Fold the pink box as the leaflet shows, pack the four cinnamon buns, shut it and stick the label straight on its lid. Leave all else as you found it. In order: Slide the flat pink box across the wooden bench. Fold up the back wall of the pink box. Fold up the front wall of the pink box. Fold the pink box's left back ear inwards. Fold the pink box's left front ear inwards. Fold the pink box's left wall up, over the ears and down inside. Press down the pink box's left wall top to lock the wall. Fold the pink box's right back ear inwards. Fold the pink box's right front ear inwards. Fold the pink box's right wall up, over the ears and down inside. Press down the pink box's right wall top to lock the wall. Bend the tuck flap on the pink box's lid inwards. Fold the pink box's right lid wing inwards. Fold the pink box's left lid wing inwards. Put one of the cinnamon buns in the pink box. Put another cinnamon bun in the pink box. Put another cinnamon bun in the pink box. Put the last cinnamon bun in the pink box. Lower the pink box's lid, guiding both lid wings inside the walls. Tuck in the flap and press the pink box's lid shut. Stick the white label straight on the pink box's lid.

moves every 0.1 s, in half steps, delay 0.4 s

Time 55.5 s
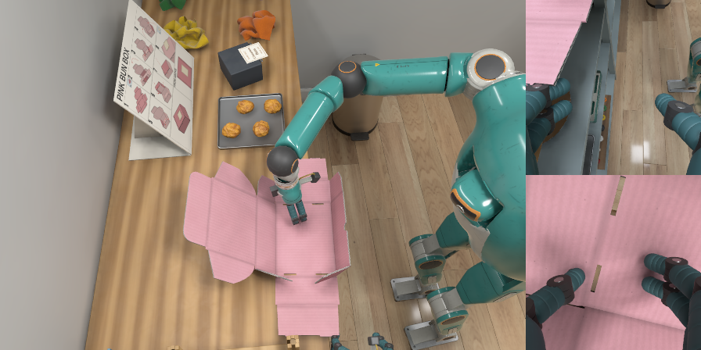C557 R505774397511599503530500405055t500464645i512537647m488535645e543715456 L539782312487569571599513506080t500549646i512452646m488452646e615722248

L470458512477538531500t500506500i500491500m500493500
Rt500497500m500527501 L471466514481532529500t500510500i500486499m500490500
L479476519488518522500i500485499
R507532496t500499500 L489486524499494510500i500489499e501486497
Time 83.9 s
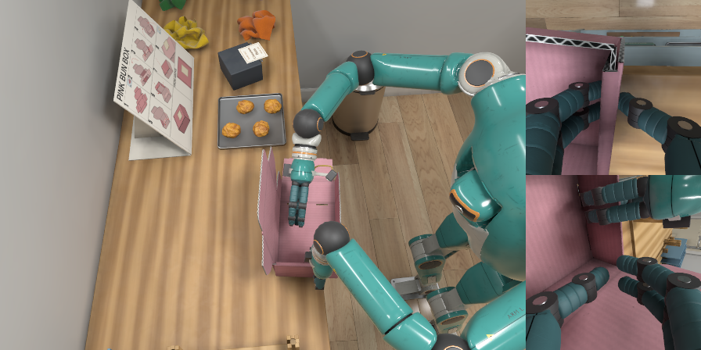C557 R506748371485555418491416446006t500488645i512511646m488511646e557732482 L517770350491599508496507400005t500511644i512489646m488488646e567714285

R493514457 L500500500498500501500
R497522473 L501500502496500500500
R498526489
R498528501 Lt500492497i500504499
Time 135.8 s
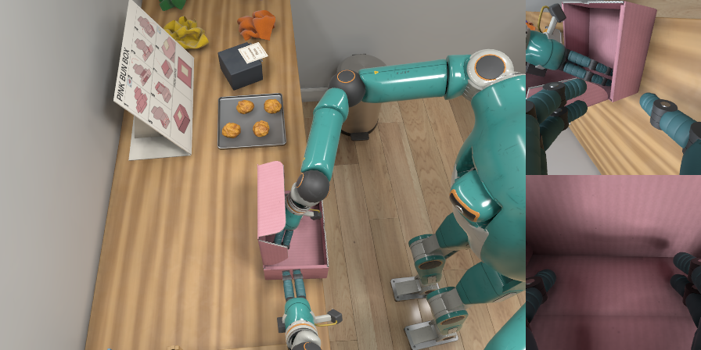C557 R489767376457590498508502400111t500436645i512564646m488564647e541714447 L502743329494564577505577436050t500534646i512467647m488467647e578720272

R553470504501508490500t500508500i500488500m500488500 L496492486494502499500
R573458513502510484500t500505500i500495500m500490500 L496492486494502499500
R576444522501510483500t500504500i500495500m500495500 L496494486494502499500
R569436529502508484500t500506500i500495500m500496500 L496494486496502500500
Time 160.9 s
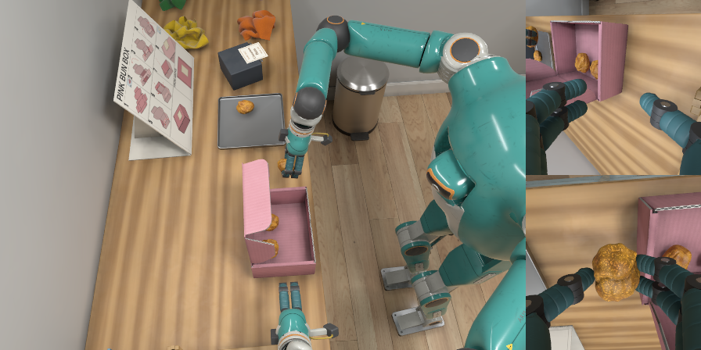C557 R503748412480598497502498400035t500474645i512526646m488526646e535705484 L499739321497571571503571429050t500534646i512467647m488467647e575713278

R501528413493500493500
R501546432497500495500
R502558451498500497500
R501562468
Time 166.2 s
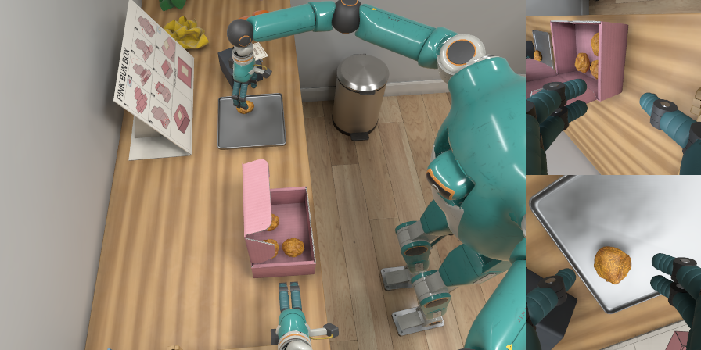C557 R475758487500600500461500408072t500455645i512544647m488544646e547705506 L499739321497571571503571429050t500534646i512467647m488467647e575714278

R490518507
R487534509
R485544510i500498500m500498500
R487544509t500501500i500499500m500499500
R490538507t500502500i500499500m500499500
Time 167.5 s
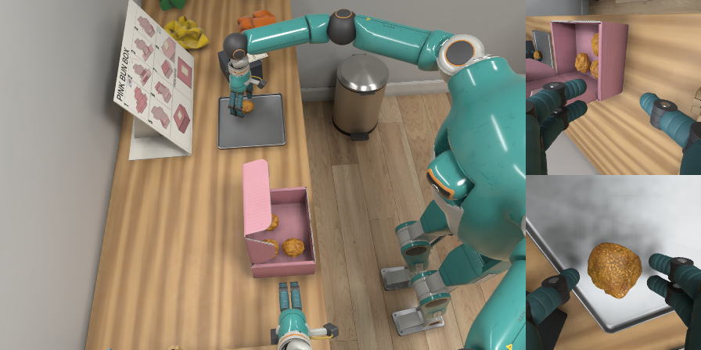C557 R471771490500600500461500408064t500459645i512540647m488540646e545712502 L499739321497571571503571429050t500534646i512467647m488467647e575714278

Rt500501500i500498500m500499500
R500498500t500502500i500498500m500499500
R500486500
R501472497
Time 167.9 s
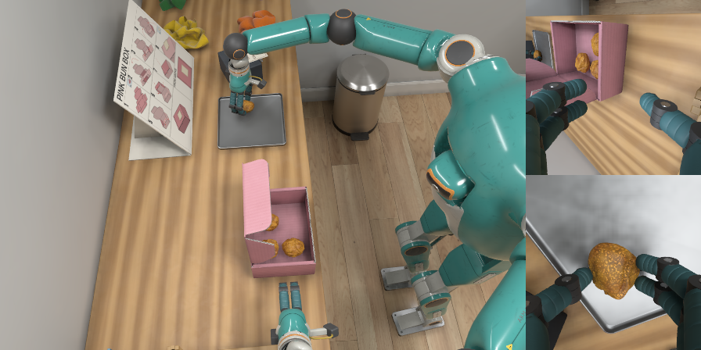C557 R471771490500600500461500408038t500473646i512528647m488527647e545712502 L499739321497571571503571429050t500534646i512467647m488467647e575714278

R506458484501498502500
R516452466502494503500m500499500
R529456438502490506500e515474524
R542464413501486509500
R549470392501482509500i500498500m500499500
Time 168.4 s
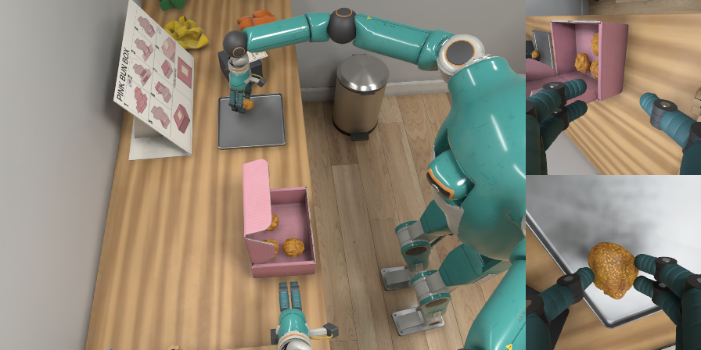C557 R471768490500600500461500408037t500473646i512527647m488527647e545710502 L499739321497571571503571429050t500534646i512467647m488467647e575714278

R554474381502480511500
R557476375502478511500t500502500
R557476375500478512500t500502499i500498499
R557476375500478512500m500498499e477494468
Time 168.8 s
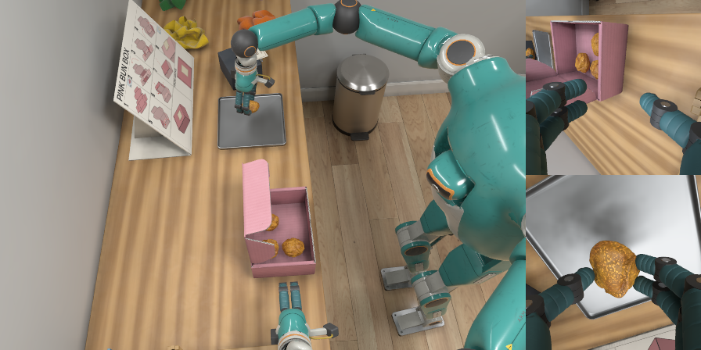C557 R476759477495600501468499405036t500473646i512527647m488526647e548706507 L499739321497571571503571430050t500534646i512467647m488467647e575714278

R557476375502478511500m500498500
R553478375503480508500t500502500
R547484377503482505500
R534488376506486498500
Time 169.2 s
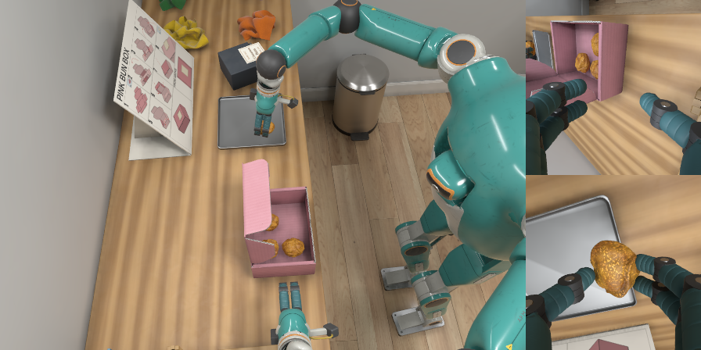C557 R488754451486599502483499401035t500474646i512526647m488526647e546705505 L499739321497571571503571429050t500534646i512467647m488467647e575714278

R521496374509492492500
R509506378512496485500e462486367
R500516386511500484500i500498500e475474369
R497530404510502486500e488488386
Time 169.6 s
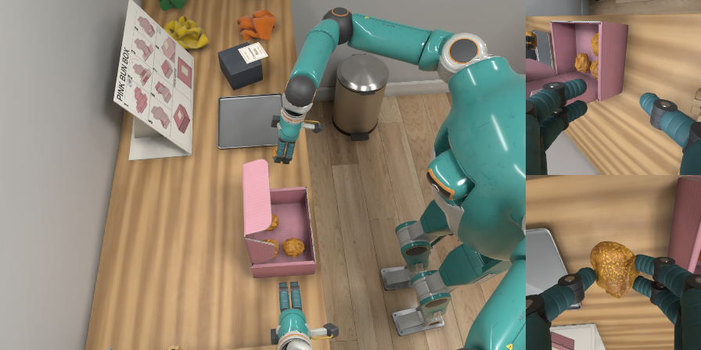C557 R500749424479598501498501400033t500475645i512526646m488525647e539705492 L499739321497571571503571429050t500534646i512467647m488467647e575713278

R500546426506500491500
R501562454504500495500
R500566474
R500562488
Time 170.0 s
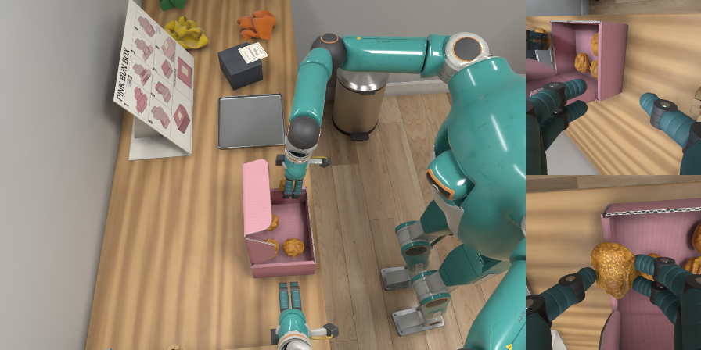C557 R503750398488599509502509400033t500475646i512525646m488525647e530702464 L499739321497571571503571429050t500534646i512467647m488467647e574714278

R500552496
R498538501
R499526503
hold
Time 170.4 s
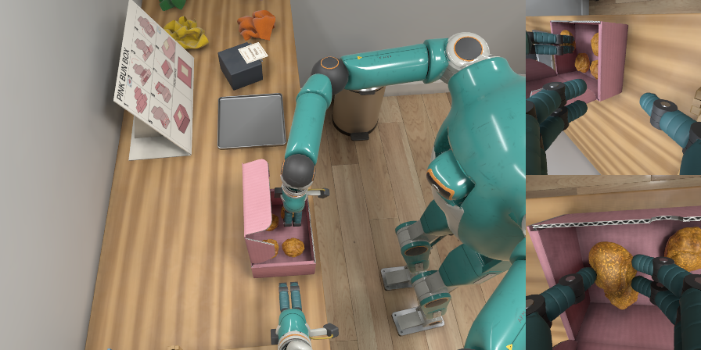C557 R503760387493599513502513401033t500475646i512525647m488525647e530707450 L499739321497571571503571429050t500534646i512467647m488467647e575714278

R500504500
hold
hold
hold
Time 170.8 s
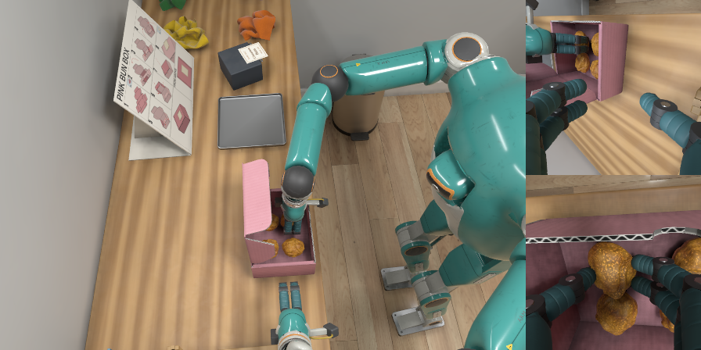C557 R503771386493599513502513401033t500475646i512525647m488525647e531712450 L499739321497571571502571429050t500534646i512467647m488467647e575713278

Rt500498500i500502500m500502500
Rt500493500i500507500m500507500
Rt500490500i500509500m500510500
Rt500491500i500508500
Rt500495500
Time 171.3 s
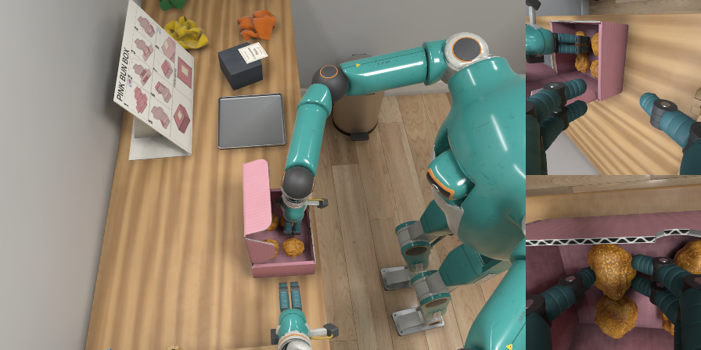C557 R503771386493599513502513401033t500475646i512525647m488525647e531712450 L499739321497571571503571429050t500534646i512467647m488467647e575713278

hold
hold
R500496500
R502480499
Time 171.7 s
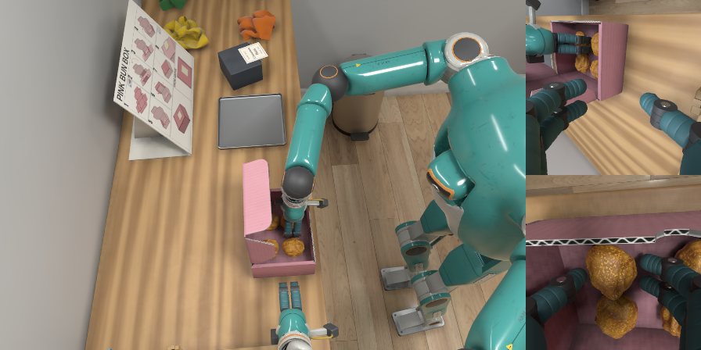C557 R503771386493599513502513401051t500465646i512533647m488534647e531712450 L499739321497571571503571429050t500534646i512467647m488467647e575714278

R503460501496500500500t500501500i500499500m500499500
R505436508487498501500t500505499i500497499m500496499
R508416519477498501500t500501500i500499500m500499500e496464564
R506412534464504500500i500499500
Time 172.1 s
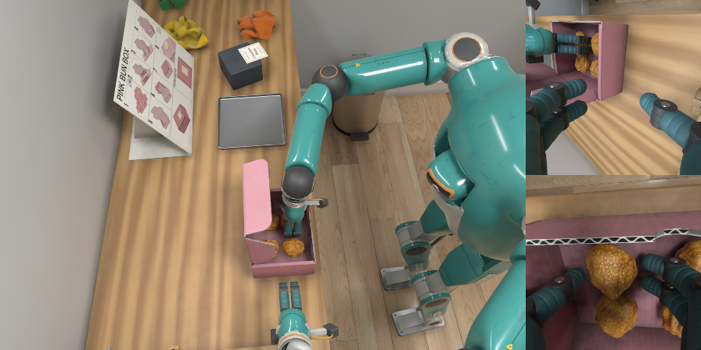C557 R503771386493599513502513401053t500464646i512535647m488535647e531712450 L499739321497571571503571429050t500534646i512467647m488467647e575714278

R502422551454510499500t500499500
R494442568449518495500
R488458577449526488500 L498500501500498500500t500504500i500496500m500496500
R481472581450530482500 L489504509503492493500t500507500i500492500m500493500
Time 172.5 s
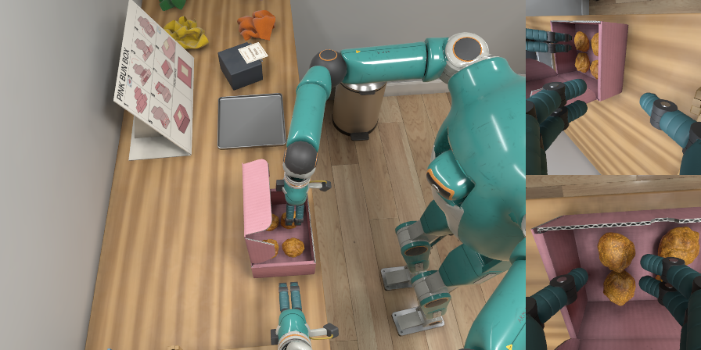C557 R504755388492600500502500400049t500467645i512533646m488533646e530707458 L499739321497570571502571430050t500534646i512467647m488467647e575714278

R478480581451534479500 L479506519510484486500i500493500m500493500
R472488575453536478500 L464510533515472479500t500504500
R468492564455536479500 L455512541519464474500
R454504539462536475500 L451514546521462470500
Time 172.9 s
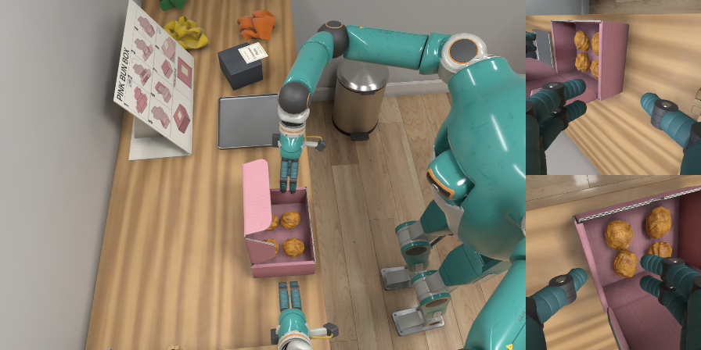C557 R502743402494593464486464408050t500466645i512533646m488533647e536708486 L499739321497570571504571430054t500536646i512465647m488465647e575714278

R440516515466536470500 L451514546523460469500
R429526489471534466500e485532474 L449516547521460470500
R424532475475530466500e472530454 L452514543519460471500
R436528475482524471500e473526451 L462510537515468476500
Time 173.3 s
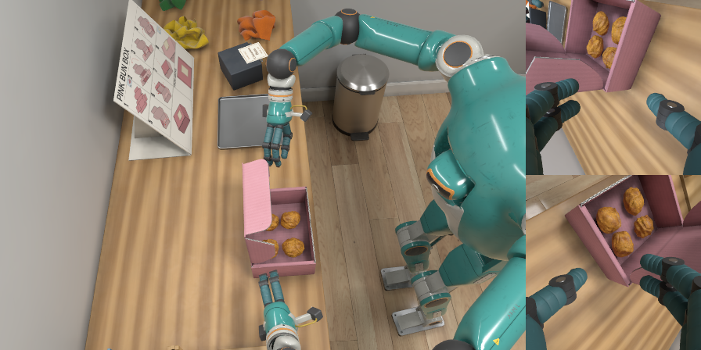C557 R496740417494577436456440433050t500466645i512533646m488533647e548715506 L491741329492562578530576442064t500541646i512460647m488460647e570716283

R455522482486518478500e482518461 L473506525512478482500
R477512491492510488500 L485504514507488493500
hold
R500500500501502502500
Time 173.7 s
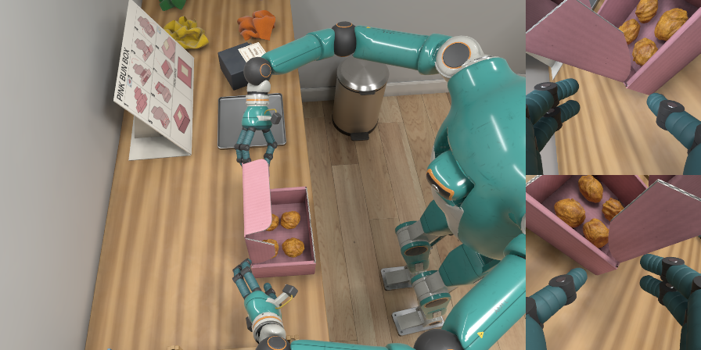C557 R481746414495563423428444459050t500466645i512533646m488533647e546722502 L480744338482553583561572467064t500541646i512460647m488460647e566721288

L502500499500500500500
hold
R499500498 L501500502
R500500488 L499502510
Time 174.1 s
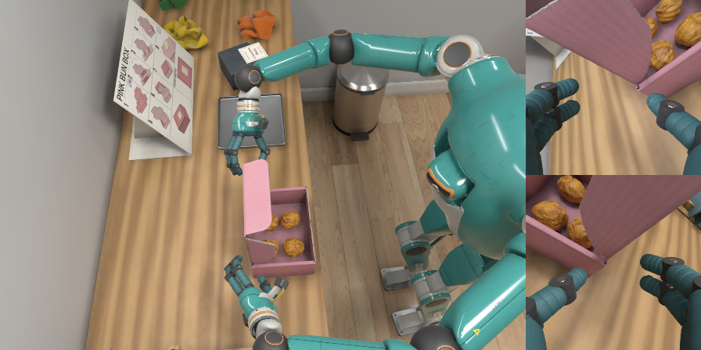C557 R476748412495560420422448466050t500466645i512533646m488533647e544724496 L478744341478550584567570475064t500541646i512460647m488460647e565722291

R499502477 L500504522
R498504461 L501506535
R497506452 L502506544499498498500
R499512458500498500500 L501506542
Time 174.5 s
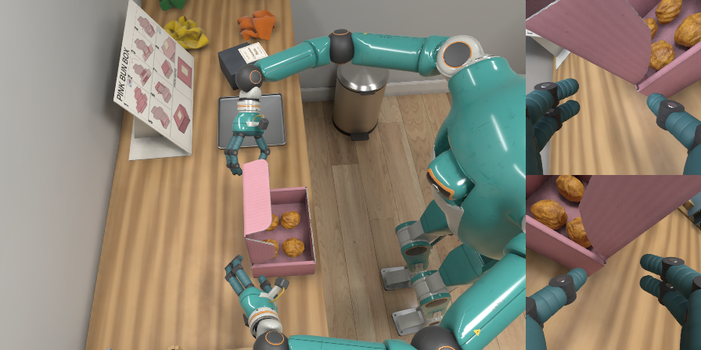C557 R476748412494560420422447466050t500466645i512533646m488533647e544724497 L478744341478550584567570475064t500541646i512460647m488460647e565722290

R499520472 L501508531
R500524486499500503500 L499510517
R503524493499500506500 L500512507
R506518498498498516500 L502510503e502500496
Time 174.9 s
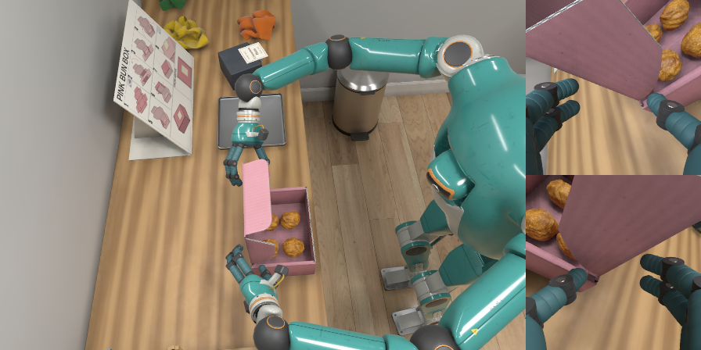C557 R476748405494560420422447466050t500466645i512533646m488533647e541725492 L478746348478551583567570475064t500541646i512460647m488460647e565724291

R507514500496494524500t500498501 L506508501t500501500
R508512502495492532500 L506504501
R508510502493492540500t500494502 L507502500
R511508502493490545500t500492502 L512500500501500497500
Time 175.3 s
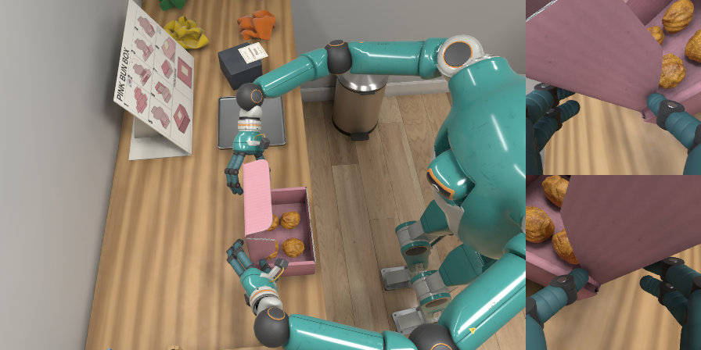C557 R476752400493559420424445466048t500468645i512533646m488533647e541727490 L478748352478551583568569475064t500541646i512460647m488460647e565725292

R513508501493486545500t500490502 L517500501
R514508500494484542500t500489503e525528520 L522498500501500497500
R514510500495484544500t500487503e524528515 L522498500
R516510499497482543500t500486503i500498500 L523500499t500499500
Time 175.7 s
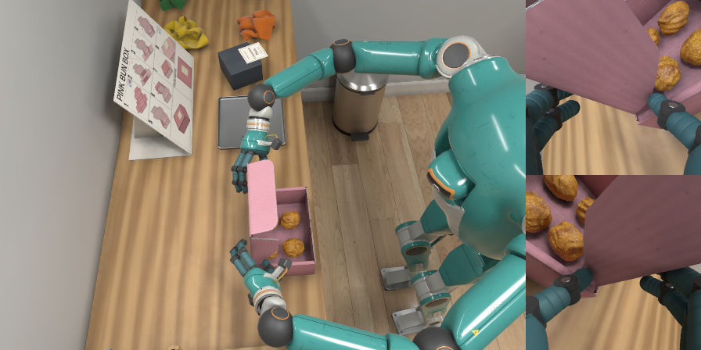C557 R479752401484552416442426465044t500472644i512534647m488533647e545732495 L480749353478551583568569475065t500542646i512460647m488460647e566726291

R516512499498480542500t500485502 L524500501
R516514499498478542500t500485502i500497500 L524500501501500502500
R518514498500478540500t500484501i500497499 L524498501502502506500
R516516499503480538500t500483501i500497499 L523498499500502512500
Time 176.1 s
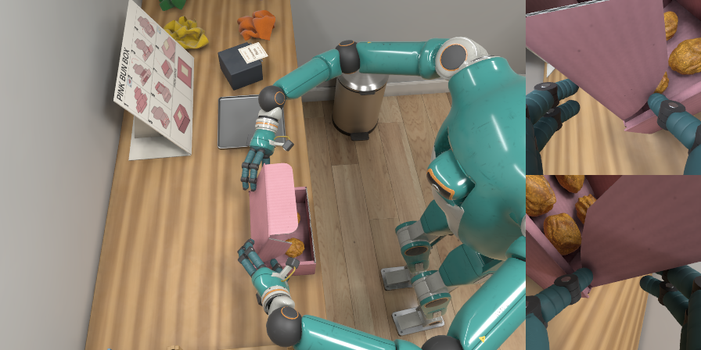C557 R481751401478543412471411464045t500472645i512535647m488533647e550737499 L485748353479551583569568476065t500542646i512460647m488460647e569726287

R515516497505482533500t500482501i500497499 L522500500501504516500
R512516500502486522500t500481501 L521504499502508525500
Rt500481501 L518506498505510533500
R504518500502496503500t500480501 L513512499504510536500
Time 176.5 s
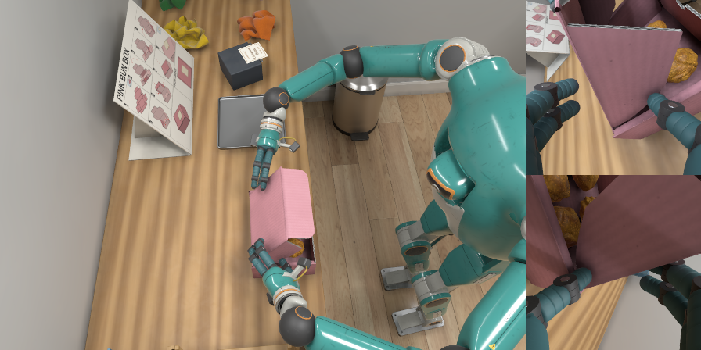C557 R484751401478536409503407463046t500470645i512534647m488533647e554742500 L491748353478550584567571476065t500542646i512460647m488460647e574728283

Ri500498500 L510520501503510531500e523530495
Rt500480501 L506522501502508522500t500503500
Rt500479501 L503522501501506516500t500506500
Lt500511501
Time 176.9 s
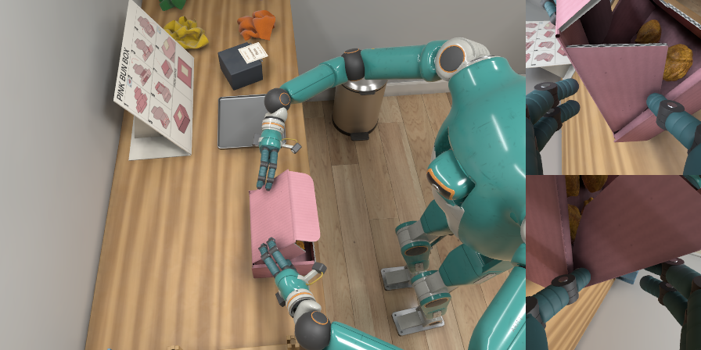C557 R486750401480534408518409463047t500469645i512533646m488533647e555745500 L495749353473543586549583474063t500540646i512460647m488460647e581732279

Rt500478501 Lt500513502
Lt500516502i500503500
Rt500477501i500501500 Lt500518502
R501518502t500477500 Lt500519502
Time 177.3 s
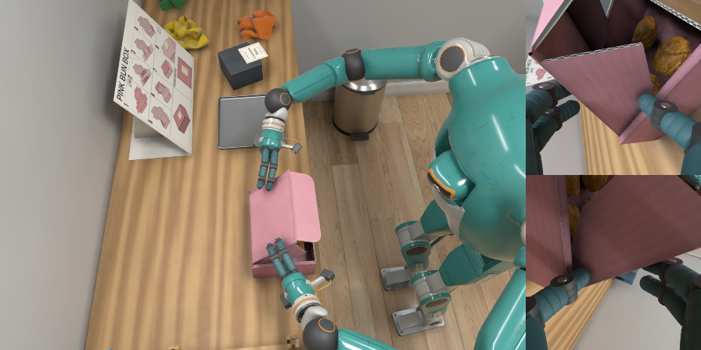C557 R486750400480534408520409463047t500469645i512532647m488533647e555745499 L497750352471537588534590473056t500532644i512458647m488460647e585737278

R501512502 Lt500521501i500503500
R502502503 Lt500522501
R503490515 Lt500523501
R504476528t500493501i500497500m500496500 Lt500525500i500503499
R506470539501506494500t500506500 Lt500525500
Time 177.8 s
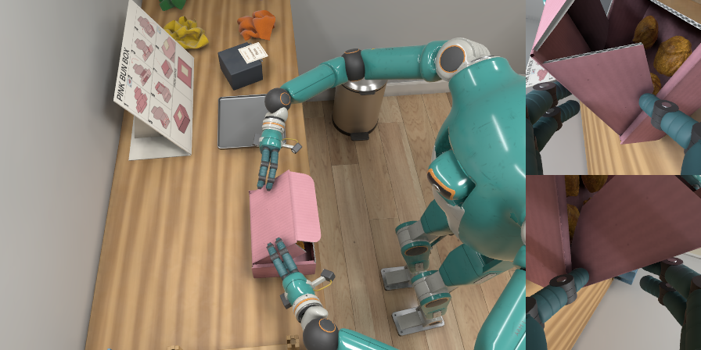C557 R486750400480533408520409463048t500467645i512532646m488533647e555745499 L497750352471537588534590473057t500534645i512458647m488460647e585737278

R511464538503512493500t500510500e515460545 Lt500526499i500503499
R512468523507524488500t500511500e513436553 Lt500526499
R515472505510536482500t500503499i500496499m500496499 Lt500527499i500502500
R518478495509542477500t500513497i500488497m500488497
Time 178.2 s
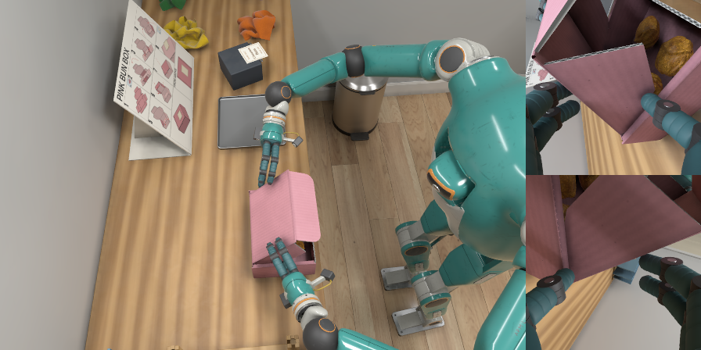C557 R487746404480535408519409462060t500454646i512531647m488532647e556743502 L496749352471537588534590473059t500536645i512459647m488460647e585737278

R518478491507542478500t500503500i500499500m500499500e494430520 Lt500527499
R518480491507540478500t500512498i500494499m500494499e486448504 Lt500527498
R517476489508544476500t500498501i500506501m500506501
R518474488510552472500i500505501m500505501
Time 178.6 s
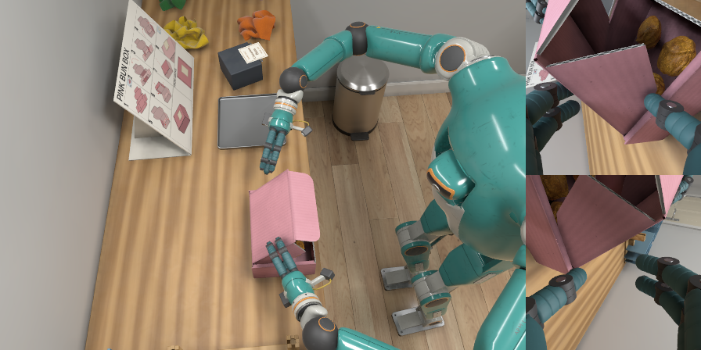C557 R490740408466542416501411455045t500466645i512528646m488528646e558731512 L496749353470537588533591473062t500538645i512460646m488460647e584737278

R517468486510558472500 Li500502501
R517468486512560471500
R519470485512560471500
R520470487514560470500 Li500501500
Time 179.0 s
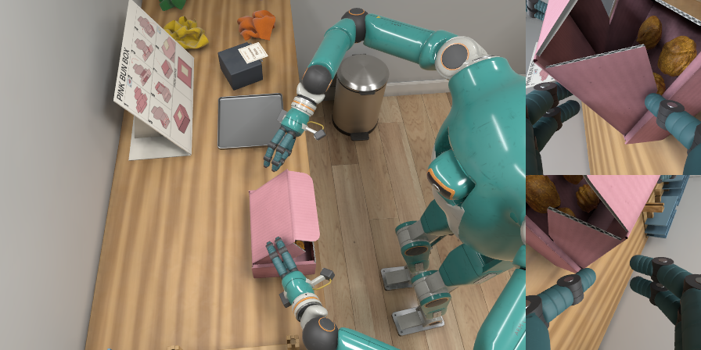C557 R494735407450554433471416454034t500473644i512525646m488525646e555720513 L496748353470537588533591474062t500539645i512460646m488460647e584737278

R519472485514558470500
R519474481513556472500e455434401
R515480469511548476500e468420411
R511486455510538482500e481420415
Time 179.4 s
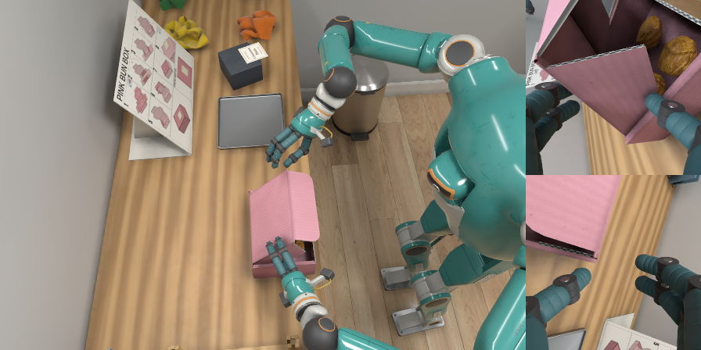C557 R499728404440571463437429468042t500470645i512528646m488529647e543714498 L496748353470537588533591474063t500540645i512460647m488460647e584737278

R507498434506524487500e489430417
R504506414503512493500e494440413
R502512418e496466424
R501510435e498490442
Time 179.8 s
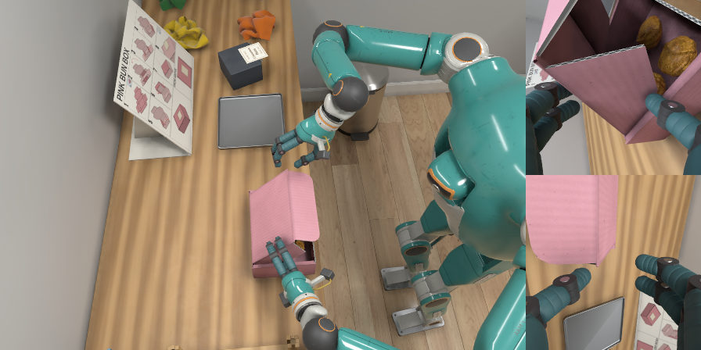C557 R503723399446584492417445490042t500470645i512529646m488529647e533701477 L496748353470536588533591474063t500540645i512460647m488460647e584737278

R498506461
Li500502499
R498502497
hold
